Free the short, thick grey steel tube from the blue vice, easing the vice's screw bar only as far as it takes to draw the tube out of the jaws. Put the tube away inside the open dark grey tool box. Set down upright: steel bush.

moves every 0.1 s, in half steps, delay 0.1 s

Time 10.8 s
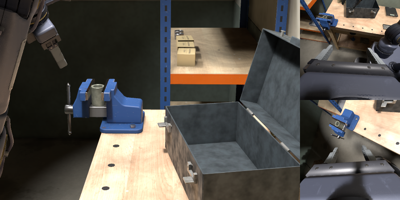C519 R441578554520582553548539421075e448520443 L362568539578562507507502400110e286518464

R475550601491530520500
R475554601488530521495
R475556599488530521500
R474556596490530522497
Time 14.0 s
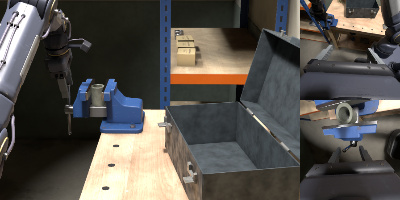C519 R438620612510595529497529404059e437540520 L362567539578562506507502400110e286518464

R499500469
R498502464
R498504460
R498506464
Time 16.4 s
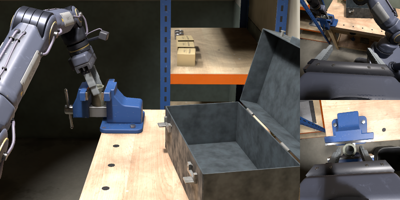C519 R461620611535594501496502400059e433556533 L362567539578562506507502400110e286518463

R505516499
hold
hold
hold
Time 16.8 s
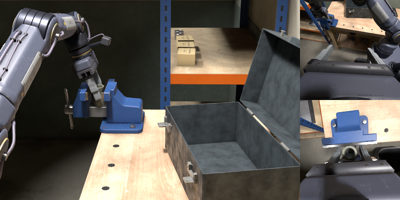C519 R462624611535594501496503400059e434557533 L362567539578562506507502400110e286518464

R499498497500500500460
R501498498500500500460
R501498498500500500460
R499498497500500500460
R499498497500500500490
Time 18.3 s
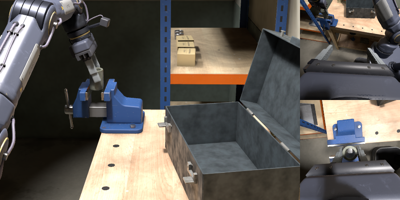C519 R462608607535594501496502400042e434549528 L362567539578562506507502400110e286518463

hold
hold
hold
hold
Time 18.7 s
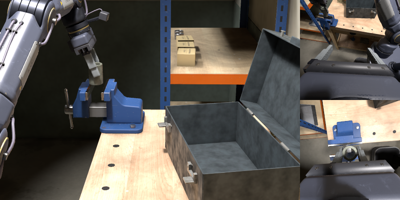C519 R462604606535594501496502400042e434547527 L362567539578562506507502400110e286518464

R479496488
R457496479
R429496467498500499500
R414498461
R407506457497500501500
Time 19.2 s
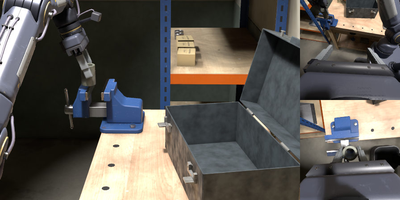C519 R457604603535594501496502400042e432543524 L362567539578562506507502400110e286518464

R417518460497500501500
R438542468
R464556481
R489560496
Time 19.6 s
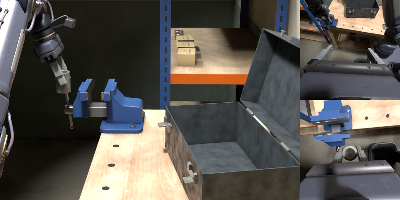C519 R438609595536593499496500400042e427537519 L362567539578562506507502400110e286518464

R498550508
R502528520
R502506529
R501494533
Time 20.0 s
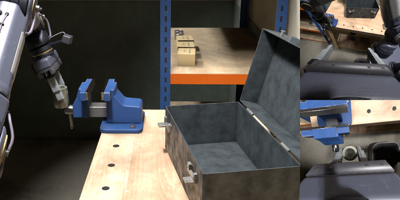C519 R436619596535593498496500400042e426540523 L362567539578562506507502400110e286518464

R503496534
R503500534
R502500529
R500498516
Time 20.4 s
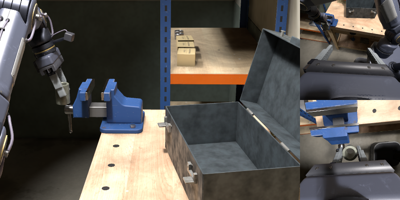C519 R437619603535593499496500400042e424546528 L362567539578562506507502400110e286518464

hold
R500496500
hold
hold
R500472493
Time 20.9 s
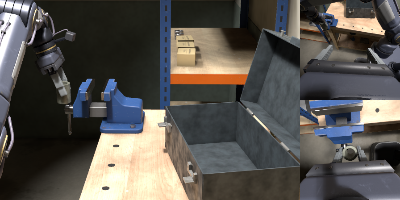C519 R437619606535594498496500400042e424549530 L362567539578562506507502400110e286518464

R504446486
R518422478500498500500
R541422473
R575444475500496500500
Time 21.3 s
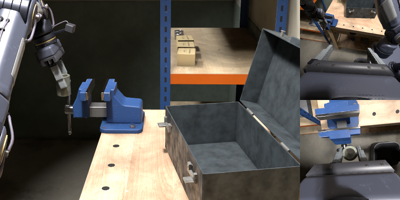C519 R438611604535594499497500400042e425545527 L362567539578562506507502400110e286518464

R603478479500494500500
R618498481501492498500
R621500480501492498500
R617496478501492498500
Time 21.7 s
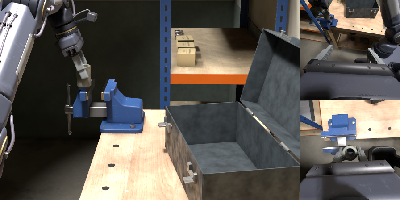C519 R457604600535594500501500400042e434540521 L362567539578562506507502400110e286518464

R615496477502492497500
R616492476505492496500
R613492474505492496500
R615488470503492495500
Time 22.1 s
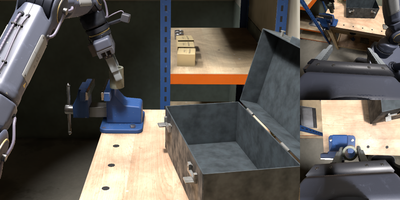C519 R481604595537593504506501400042e444540517 L362567539578562506507502400110e286518464

R613486469504492493500
R614480465507492492500
R610476458508492491500
R606470451509492489500
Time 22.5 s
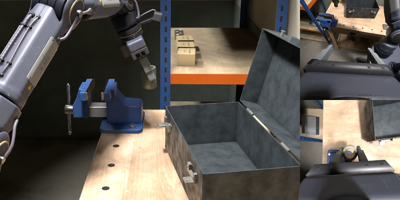C519 R505602589540591509512504401042e453540511 L362567539578562506507502400110e286518464

R596468443510492487500
R588474429508492491500
R582482416503492495500
R572494405500494500500
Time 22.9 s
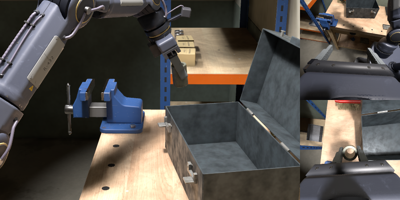C519 R523598580546588516518509402042e459536501 L362567539578562506507502400110e286518464

R559504400496496502500
R548514394491498507500
R542520393489498510500
R535524397488498512500
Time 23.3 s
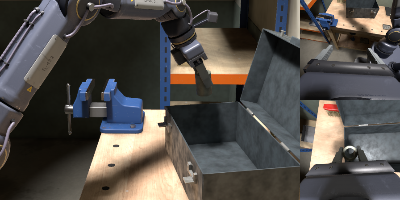C519 R539599558544589516522507403042e463533490 L362567539578562506507502400110e286518464

R527524402488498512500
R516518426489500510500
R508512447493500508500
R502504478
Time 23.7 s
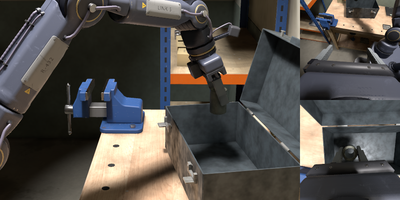C519 R545604539536593509522501403042e466532483 L362567539578562506507502400110e286518464

R499498490499500502500
R497496498
hold
hold
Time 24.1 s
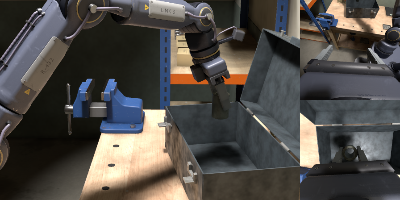C519 R546605536534594508523500403042e467532483 L362567539578562506507502400110e286518464

hold
hold
R496496500
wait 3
R501516491
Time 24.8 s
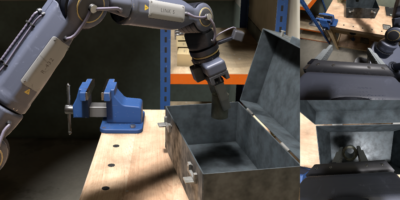C519 R546605537534594508523500403042e467532483 L362567539578562506507502400110e286518464

R506542485
R513570478
R516584477
R513590478
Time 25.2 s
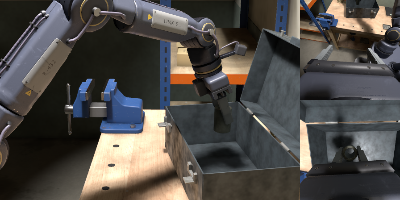C519 R548616534534594508523500403042e469534483 L362567539578562506507502400110e286518464

R507586483
R503570490
R501554494
R498534496
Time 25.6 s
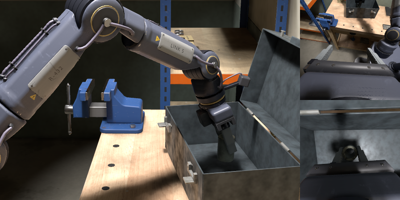C519 R550633531534594508523500403042e474540485 L362567539578562506507502400110e286518464

R497522498
R497514498
R498512499
hold
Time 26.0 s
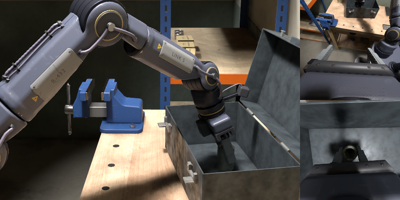C519 R550638531534594508523500403042e475542487 L362567539578562506507502400110e286518464

R497502498
hold
hold
R498496499500500500500
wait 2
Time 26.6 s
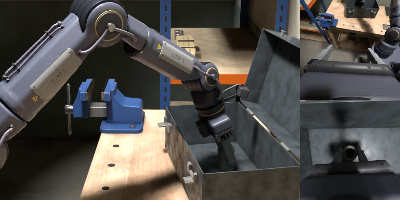C519 R550638531534594508523500403042e475542487 L362568539578562506507502400110e286518464

hold
R499498497500500500522
hold
hold
hold
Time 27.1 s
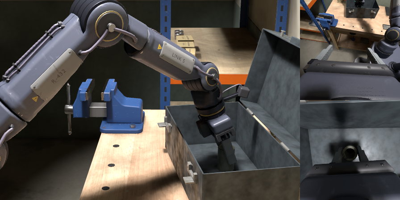C519 R550638531534594508523500403052e476543487 L362567539578562506507502400110e286518464

R497498498
hold
R497490498
R497472498
R494448499
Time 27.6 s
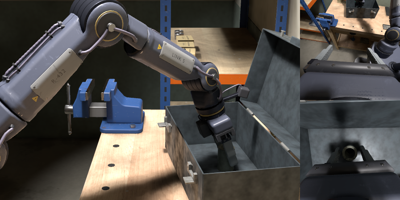C519 R550638531534594508522500403064e475542487 L362567539578562506507502400110e286518464

R492420498
R490400497
R489392496
R489390496
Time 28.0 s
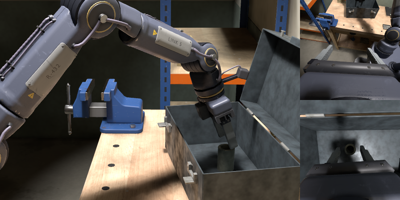C519 R549624531534594508523500403064e471537484 L362567539578562506507502400110e286518464

R489398496
R490410497
R492432498
R495458497
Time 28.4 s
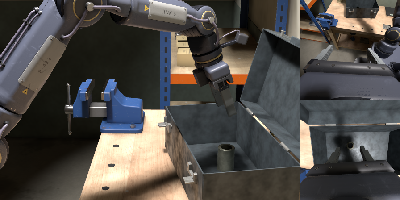C519 R547604531534594508523500403064e466531480 L362567539578562506507502400110e286518464

R497480498
hold
hold
hold
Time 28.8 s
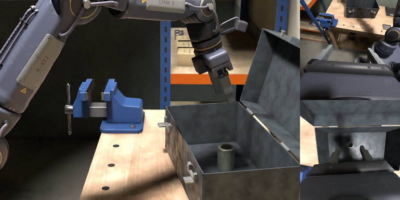C519 R546598531534594508523500403064e465530479 L362567539578562506507502400110e286518464

hold
hold
hold
hold
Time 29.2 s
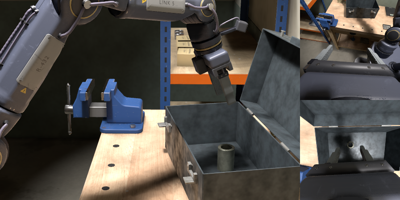C519 R546598531534594508523500403064e465530479 L362567539578562506507502400110e286518464

hold
hold
hold
hold
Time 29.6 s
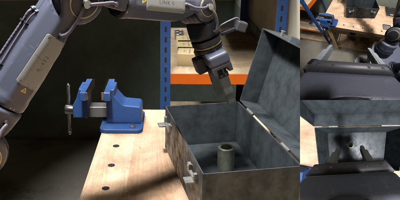C519 R546599531534594508523500403064e465530479 L362567539578562506507502400110e286518464

done
